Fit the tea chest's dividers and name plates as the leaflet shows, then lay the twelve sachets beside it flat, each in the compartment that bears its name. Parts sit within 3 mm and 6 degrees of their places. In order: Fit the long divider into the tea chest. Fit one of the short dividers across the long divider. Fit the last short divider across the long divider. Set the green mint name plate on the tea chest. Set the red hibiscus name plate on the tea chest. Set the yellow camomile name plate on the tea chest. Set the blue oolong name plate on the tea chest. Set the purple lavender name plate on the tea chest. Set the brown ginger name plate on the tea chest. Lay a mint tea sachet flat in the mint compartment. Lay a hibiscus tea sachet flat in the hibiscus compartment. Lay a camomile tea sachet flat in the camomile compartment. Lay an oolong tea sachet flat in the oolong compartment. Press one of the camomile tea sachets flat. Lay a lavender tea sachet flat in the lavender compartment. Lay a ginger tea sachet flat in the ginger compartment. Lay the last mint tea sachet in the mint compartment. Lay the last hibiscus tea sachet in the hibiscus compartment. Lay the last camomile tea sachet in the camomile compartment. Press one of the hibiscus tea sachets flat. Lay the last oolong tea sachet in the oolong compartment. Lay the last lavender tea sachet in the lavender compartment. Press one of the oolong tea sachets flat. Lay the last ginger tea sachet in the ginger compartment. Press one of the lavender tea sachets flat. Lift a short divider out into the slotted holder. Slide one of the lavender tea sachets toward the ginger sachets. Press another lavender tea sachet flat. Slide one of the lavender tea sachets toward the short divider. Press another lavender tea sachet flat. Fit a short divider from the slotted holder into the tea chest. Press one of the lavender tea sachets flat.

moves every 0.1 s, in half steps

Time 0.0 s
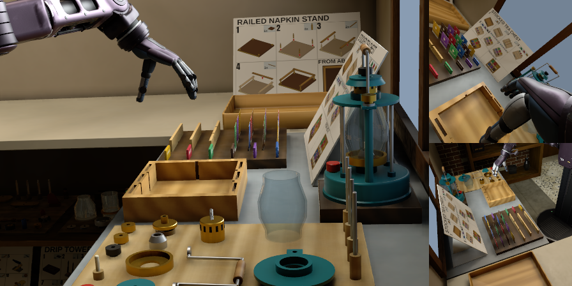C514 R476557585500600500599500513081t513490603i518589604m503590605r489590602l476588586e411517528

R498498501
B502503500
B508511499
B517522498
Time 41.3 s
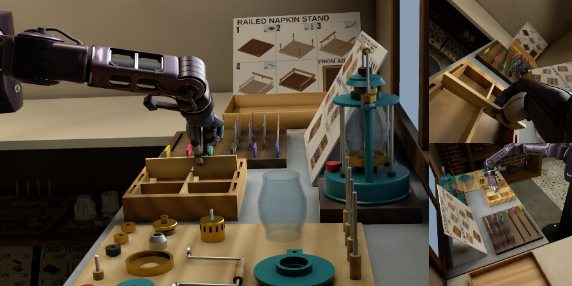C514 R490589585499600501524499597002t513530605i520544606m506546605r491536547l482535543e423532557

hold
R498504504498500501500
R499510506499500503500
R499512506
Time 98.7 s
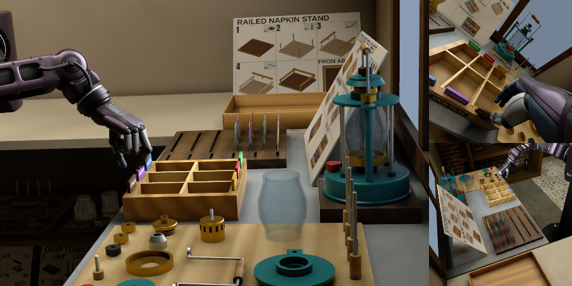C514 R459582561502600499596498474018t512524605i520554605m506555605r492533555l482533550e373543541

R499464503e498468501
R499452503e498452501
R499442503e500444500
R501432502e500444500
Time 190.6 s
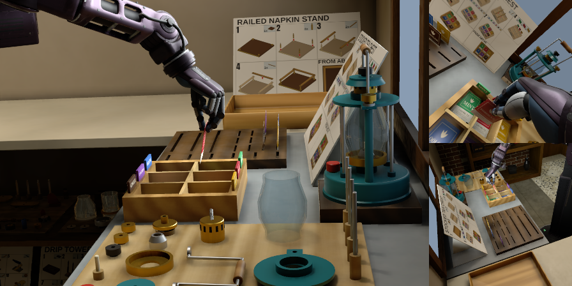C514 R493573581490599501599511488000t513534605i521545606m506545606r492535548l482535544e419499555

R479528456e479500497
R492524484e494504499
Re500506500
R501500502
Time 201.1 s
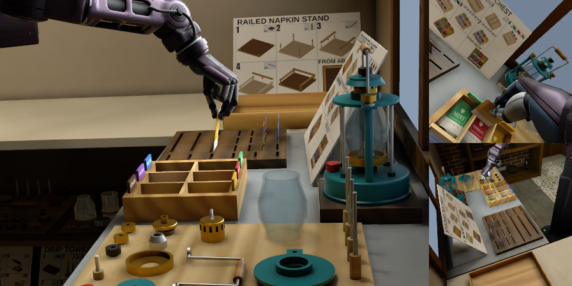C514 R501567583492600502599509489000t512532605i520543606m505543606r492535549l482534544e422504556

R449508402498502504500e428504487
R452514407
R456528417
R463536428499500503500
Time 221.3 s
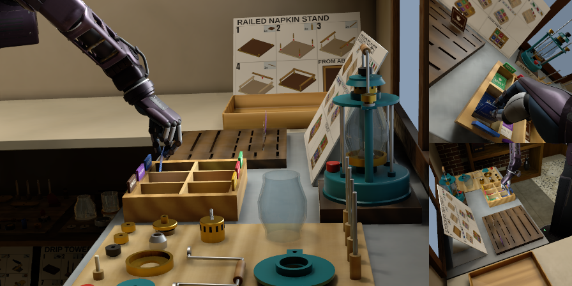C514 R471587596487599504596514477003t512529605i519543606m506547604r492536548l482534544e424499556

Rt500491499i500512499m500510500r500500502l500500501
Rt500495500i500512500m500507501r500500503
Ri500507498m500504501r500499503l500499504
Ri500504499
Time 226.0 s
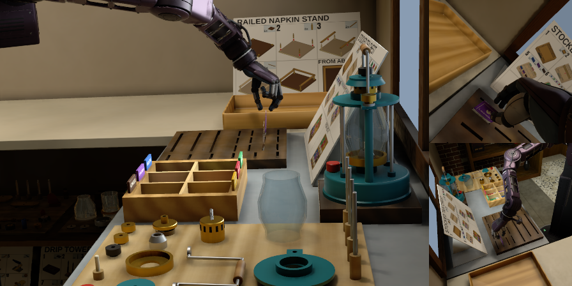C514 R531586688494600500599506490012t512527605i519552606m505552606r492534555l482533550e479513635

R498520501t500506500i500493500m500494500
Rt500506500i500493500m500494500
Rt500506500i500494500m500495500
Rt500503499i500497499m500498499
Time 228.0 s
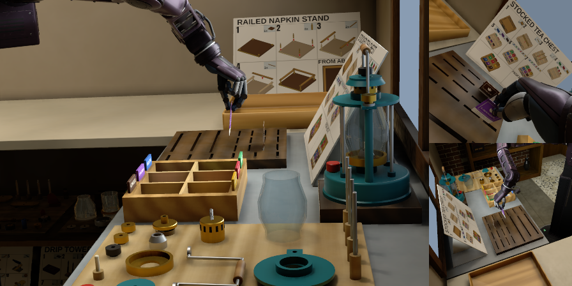C514 R506576645493600501599507489000t512533605i521545606m506545606r491535548l482535544e467503588

R439494399499500503500
R439496399500500504500
R439496399
R439496399
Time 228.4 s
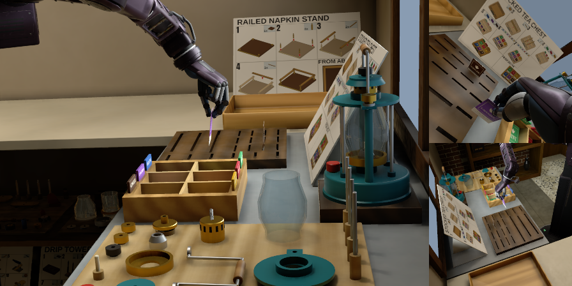C514 R497575628492600501599508489000t512533605i521545606m506545606r491535548l482535544e451502570

R441494400
R439494399499502503500t502509496e381488441
R439496399e375488447
R441496400
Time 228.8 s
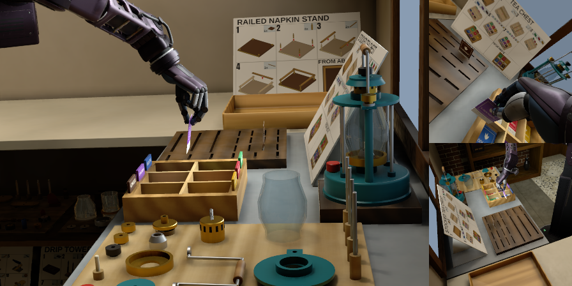C514 R484574606490600502599510488000t513533604i521545606m506545606r491535548l482535544e429500558

R442498402499500503500
R444498405
R447502410499500503500
R451506417e422474498
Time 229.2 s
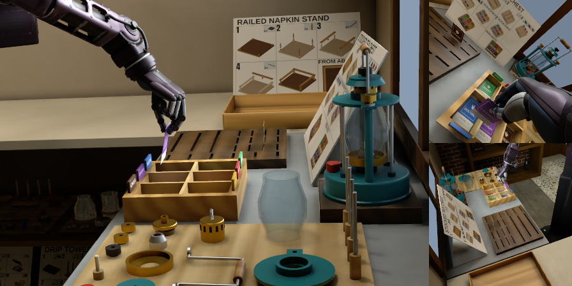C514 R473574588489599502599511488000t513533604i521545606m506545606r491535548l482535544e409494553

R463514436
R475520457
R489516479
hold
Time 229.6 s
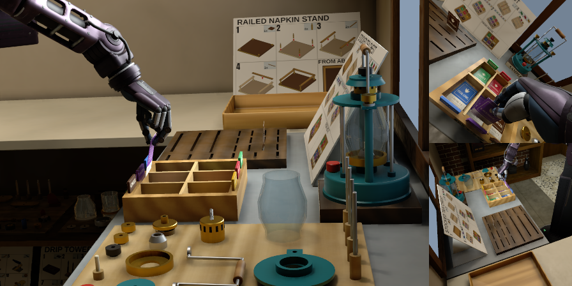C514 R468577578489599502599511488000t513533604i521545606m506545606r491535548l482535544e401492553

hold
hold
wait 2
R500500504
R502500506
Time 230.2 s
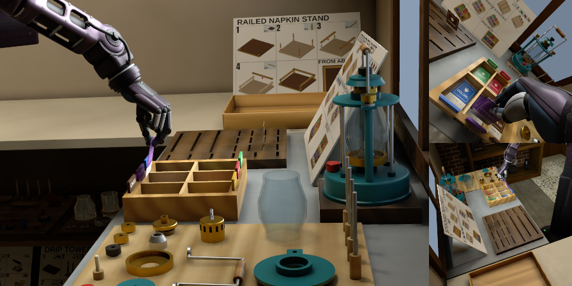C514 R468577578489599502599511488000t513533604i521545606m506545606r491535548l482535544e401492553

hold
R502500503t502509498i498495498m499495497
hold
hold
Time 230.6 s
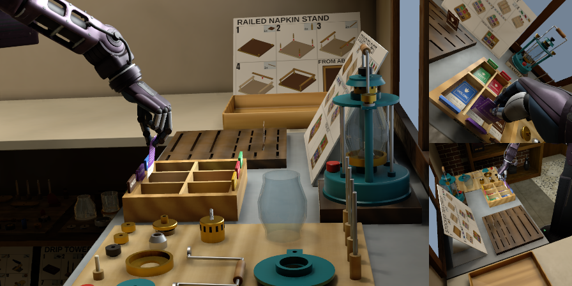C514 R468577578489599502599511488000t513533605i520545606m506545605r491535548l482535544e401492553

R498498504496502498500
R498500504493502493500
R498510504495502492500
R502522503
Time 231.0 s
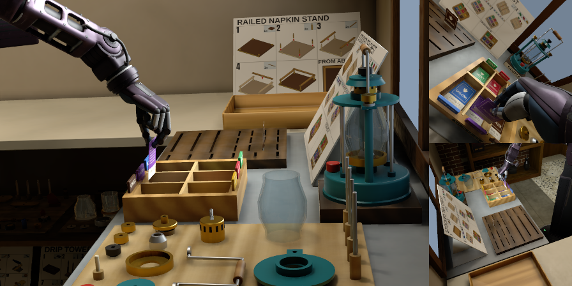C514 R468578578492600499599508487000t513533605i520545606m505545605r491535548l482535544e399495553

R505536504
R507542503
R504540502
R501532502
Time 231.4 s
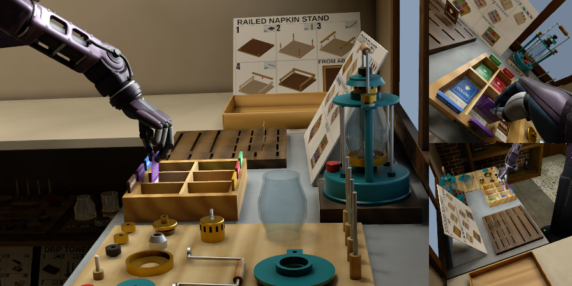C514 R469586578493600499599507487000t513533605i520545606m505545605r491535548l482535544e402500553

R499518503
hold
hold
hold
R501502502503496508500t501509497i499496499
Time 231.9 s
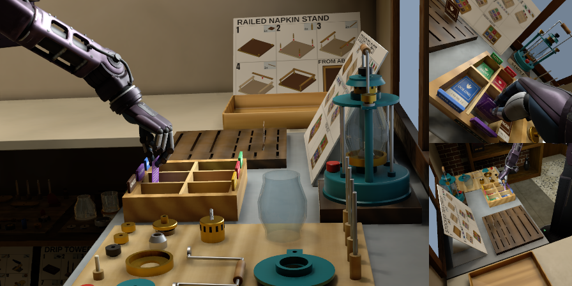C514 R469587578493600499599507487000t513533605i520545606m505545605r491535548l482535544e402502553

R501502502507494515500
R504502502506494513500
Rt500507498i499496499m500497499
Rt500502500i500499500m500499500
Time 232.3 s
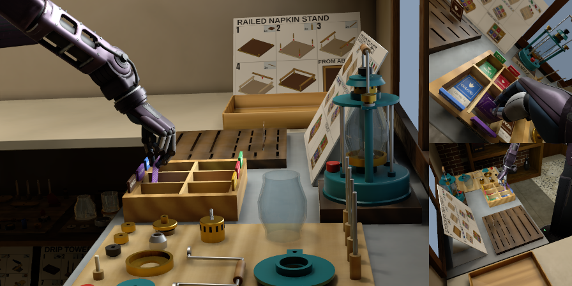C514 R469588578486599502599514490000t513533605i520545606m506545605r491535548l482535544e407497553

R499500503t500499500i500501500m500501500
Rt500497500i500505501m500503500
Rt500495499i500506499m500505499
Rt500490499i500510499m500510500r500500502l500500502
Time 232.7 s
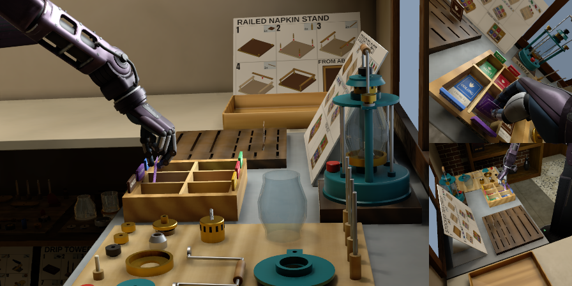C514 R469588578486599502599514490008t513529605i520550606m506549605r491535548l482535544e407498553

Rt500493499i500506499m500507500l500500503
Rt500496500r500499505
Rl501498504
Rr500499504
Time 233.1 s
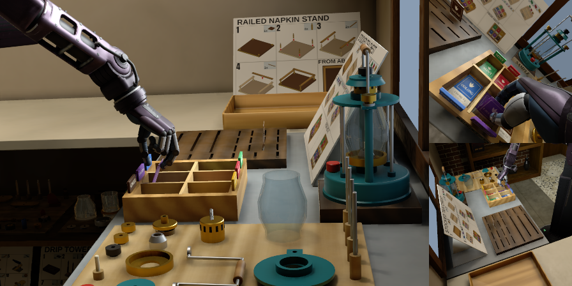C514 R469588578486599502599514490019t513524605i520555606m506555605r491534553l482534548e407498553

hold
R501496502l500500501
R501492502t500502500i500499500r500500501l500500501
R501486502t500506498i500496499m500498499r500501500
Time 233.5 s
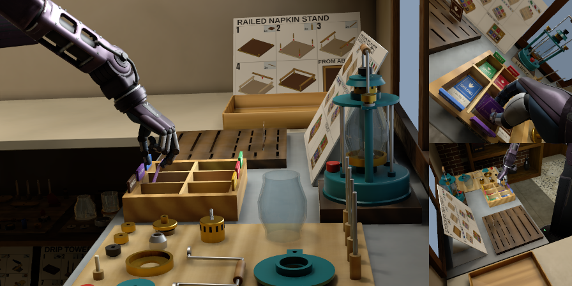C514 R469587578486599502599514490018t513524605i520555606m506555605r492534555l482533550e407497553

R500480504t500505500i500495500m500495500r500500501
R499476503t500503499i500498499m500498499r501500500
R500474504498498501500t500506499i500497499m499498499r500500498l500500498
R505476511493492500500t500501500i500499500m499500500r500499500l501500500
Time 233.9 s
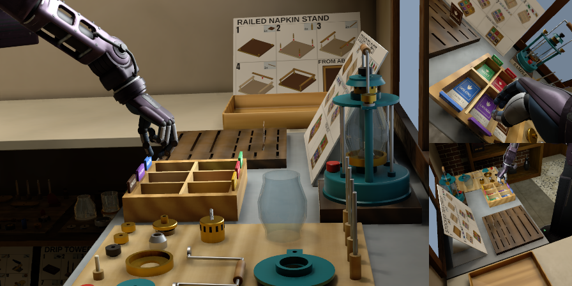C514 R469582578486599501599514491008t513531603i520550605m505551604r492534554l482533549e406494553

R507480522486482497500t500504499i500497500m500497500r500500499l500500499
R508490528481474496500t500503499i499497500r500500498l500500498
R509498532478470495500t500499500i500501500m500501500r500500501l500500501
R510506534476470496500t500503500i500499500m500500499r499500500l501500500
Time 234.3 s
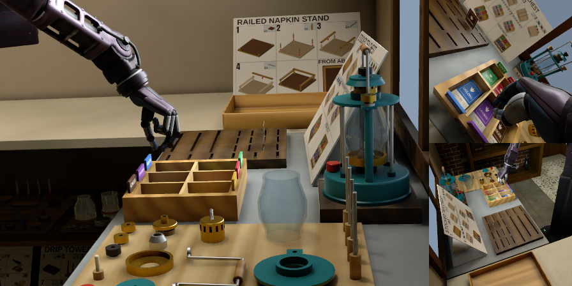C514 R471581582490599487599511506005t513532603i519549605m505550604r492533554l482533549e409494553

R511510536475470495500t500498501i501500500m500500501r500500502l500500502
R509514537475468495500t500503499i500497499m500497500r500501499l500500499
R509516537475468495500t500496501i500501500m500500501r500500501l500500501
R508524535476468496500
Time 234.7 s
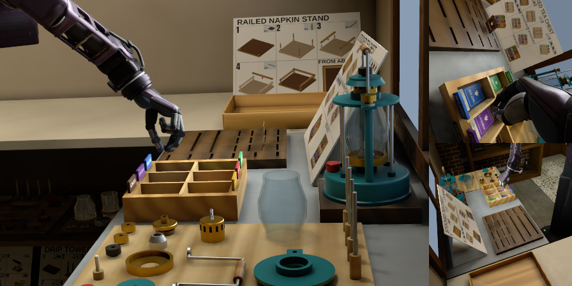C514 R472583587496596471597510522002t513533603i520547604m505548605r492534554l482533549e416497554

R508532531476470496500
R507536522483478496500e560512516
R504538514490488499500e559506517
R500544507496496500500e558504520
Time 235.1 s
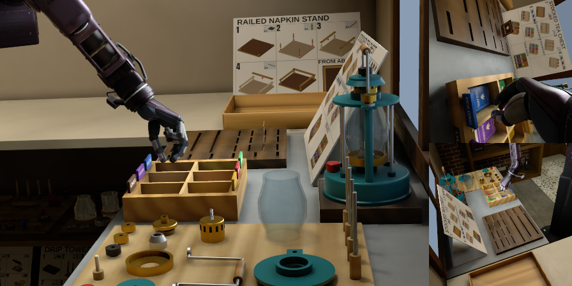C514 R474590591503592460593512535008t513529604i520549605m505550605r492534555l482533550e427499557

R500550507497496499500e560510523
R502546506e556512524
R502538506497498499500e547512522
R499522503498498501500e530506514
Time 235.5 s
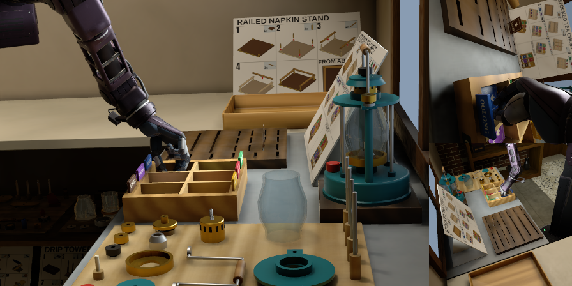C514 R474599592505591459592512537008t513529604i520549605m505550605r492534555l482533550e438501562

Re512502507
R498500501
hold
hold
hold
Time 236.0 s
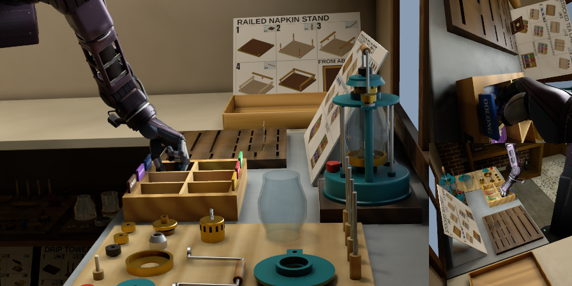C514 R474599592504591459592512537008t513529604i520549605m505550605r492534555l482533550e439501562

R501506502
R501510502499502498500
R499510503
hold
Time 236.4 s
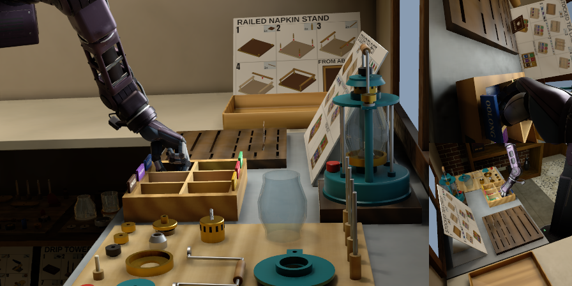C514 R474600592505591459592511536007t513529604i519548604m505550605r492534555l482533550e441502563

R498502501i501502501
R500502500
R503502501i501503501
hold
R504502502i501504502
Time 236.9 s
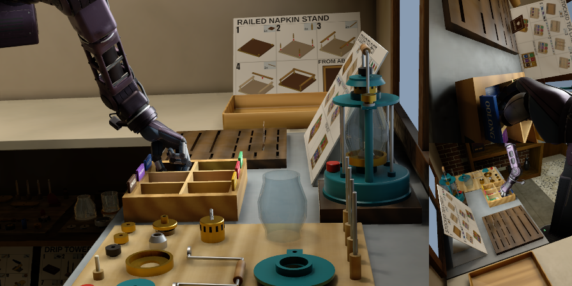C514 R475600592505591459592511536007t513529604i520547604m505550605r492534555l482533550e441502563

R504502502i501505502
hold
Ri501507502
R501494502i501508502
R501484502e493488493
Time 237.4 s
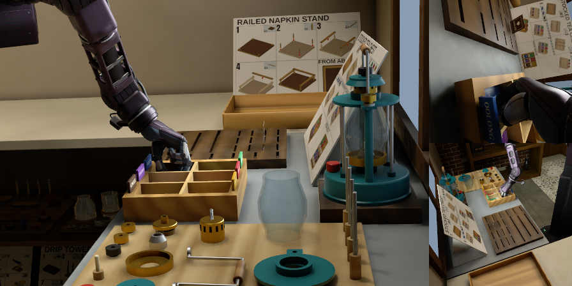C514 R475600592505591459592512537007t513529604i520548605m505550605r492534555l482533550e441502563

R501470502i501507502e481480486
R499458503i500499500e475478483
R499454503i500496499
R498456501
